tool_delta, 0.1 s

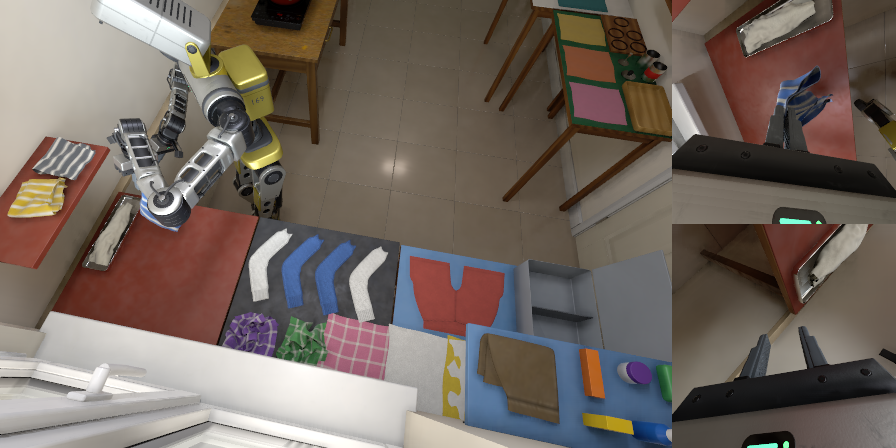R -725 1093 800, -65 67 -37, -25 -64 -72, 41. L -628 921 584, -28 91 -32, 60 42 68, 4. Base. Camera 1980, 2 90 44, 100 -2 0

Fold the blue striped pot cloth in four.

R500500500 L519514507499501501501 B500500500
